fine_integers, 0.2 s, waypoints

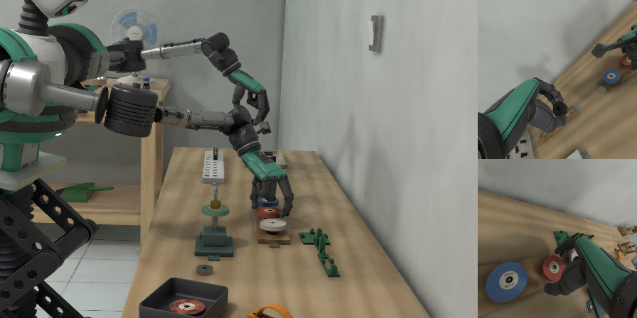R 600 74 834, 0 0 -100, 86 -51 0, 71, tips 15 4 125, 24 89 126, 6 90 126, -10 40 66, -21 39 59. L 509 340 997, 0 0 -100, -100 1 0, 26, tips 15 -24 124, 24 -64 125, 6 -65 126, -10 -43 56, -22 -42 51. Base. Camera 733 -1433 1282, -14 97 -22, 99 15 4
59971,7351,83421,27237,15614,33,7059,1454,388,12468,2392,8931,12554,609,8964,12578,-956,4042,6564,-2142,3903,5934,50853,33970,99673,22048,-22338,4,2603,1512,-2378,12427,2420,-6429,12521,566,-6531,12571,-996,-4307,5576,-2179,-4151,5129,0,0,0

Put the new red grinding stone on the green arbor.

59995,7323,82779,27238,15614,31,7126,1459,397,12470,2388,8977,12549,605,8982,12579,-956,4041,6574,-2120,3907,5941,50849,33960,99694,22047,-22341,6,1118,1706,-4193,12000,2274,-5589,12260,554,-5574,12207,-1025,-4249,5572,-2130,-4109,5168,-13,13,-1
